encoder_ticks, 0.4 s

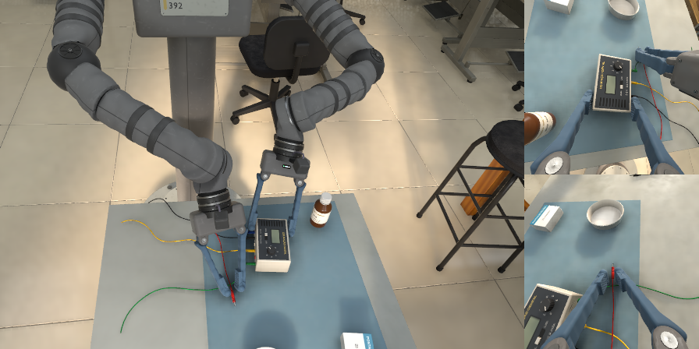R joints 76 10 -93 60 -150 58 41, 786 -4 18, 66 13 -74, 19 -98 0, 13. L joints 60 34 -67 96 -156 79 24, 666 104 36, 53 -24 -81, -25 -96 11, 71. Camera 1155 -110 743, -65 23 -72, 22 97 11
2914,2156,989,2727,347,2708,2515,13,2726,2433,1282,3141,270,2941,2318,71

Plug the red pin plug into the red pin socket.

2911,2156,989,2724,349,2705,2516,0,2727,2432,1282,3140,271,2942,2318,61
